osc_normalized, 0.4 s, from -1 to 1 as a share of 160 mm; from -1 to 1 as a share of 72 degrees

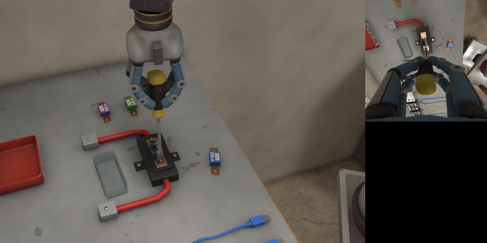R 815 30 226, 0 1 -100, -92 -38 -1, 7, tips 19 -11 147, 18 11 147, -18 12 147, -18 -13 147. Base. Camera 643 572 715, 16 -69 -70, -97 -23 0

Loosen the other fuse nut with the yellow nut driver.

[0.001, -0.002, -0.040, 0.000, 0.000, 0.000, 1.00, 0.000, 0.000, 0.000, 0.000, 0.000, 0.000, 0.000, 0.000, 0.000, 0.000, 0.000, 0.000, 0.000, 0.000, 0.000]
